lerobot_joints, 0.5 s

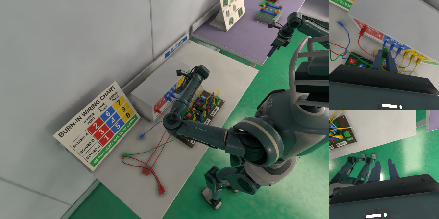R joints 114 79 -92 114 102 -103 21, 377 -368 339, 9 2 -100, 28 -96 1, 22. L joints 73 33 -73 103 47 -104 93, 534 175 215, 42 28 -86, 55 -84 -1, 13. Torso joints 462. Base. Camera -2 655 1055, 46 -33 -82, -57 -82 1
{"right_j1.pos": 114.2, "right_j2.pos": 78.9, "right_j3.pos": -91.7, "right_j4.pos": 114.4, "right_j5.pos": 101.5, "right_j6.pos": -103.5, "right_j7.pos": 20.8, "right_grip.pos": 20, "left_j1.pos": 73.3, "left_j2.pos": 32.7, "left_j3.pos": -73.0, "left_j4.pos": 102.5, "left_j5.pos": 46.9, "left_j6.pos": -104.3, "left_j7.pos": 92.9, "left_grip.pos": 12, "t1.pos": 461.5, "forward.pos": 0.0, "left.pos": 0.0, "turn_left.pos": 0.0}

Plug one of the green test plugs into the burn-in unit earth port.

{"right_j1.pos": 114.2, "right_j2.pos": 79.0, "right_j3.pos": -91.7, "right_j4.pos": 114.5, "right_j5.pos": 101.5, "right_j6.pos": -103.4, "right_j7.pos": 20.8, "right_grip.pos": 20, "left_j1.pos": 75.1, "left_j2.pos": 9.6, "left_j3.pos": -77.8, "left_j4.pos": 81.7, "left_j5.pos": 43.3, "left_j6.pos": -98.1, "left_j7.pos": 89.8, "left_grip.pos": 0, "t1.pos": 462.0, "forward.pos": 0.1, "left.pos": 0.1, "turn_left.pos": 0.0}
